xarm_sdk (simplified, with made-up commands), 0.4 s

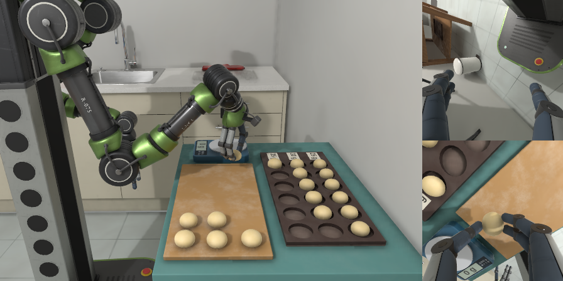R 503 -128 935, 0 -1 -100, -63 -77 1, 31, tips 0 -25 145, 12 23 146, -12 24 146. L 147 129 713, 16 -63 -76, -19 74 -65, 126, tips 0 75 145, 12 -74 147, -12 -74 147. Base. Camera 383 -1051 1351, 5 93 -38, 100 -6 -2
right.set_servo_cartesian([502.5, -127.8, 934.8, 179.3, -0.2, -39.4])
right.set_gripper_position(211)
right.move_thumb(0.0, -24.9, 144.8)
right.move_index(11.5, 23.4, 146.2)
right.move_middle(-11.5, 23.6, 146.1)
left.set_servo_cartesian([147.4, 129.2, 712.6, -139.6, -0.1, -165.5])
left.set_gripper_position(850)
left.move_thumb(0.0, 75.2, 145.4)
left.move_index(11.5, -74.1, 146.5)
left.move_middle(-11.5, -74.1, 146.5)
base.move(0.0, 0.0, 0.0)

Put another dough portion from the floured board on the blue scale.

right.set_servo_cartesian([501.8, -15.8, 934.1, 180.0, -0.3, -36.5])
right.set_gripper_position(110)
right.move_thumb(0.0, -17.9, 143.0)
right.move_index(11.5, 17.8, 145.0)
right.move_middle(-11.5, 18.1, 144.8)
left.set_servo_cartesian([147.3, 129.1, 712.6, -139.6, -0.1, -165.5])
base.move(0.1, 0.1, 0.0)
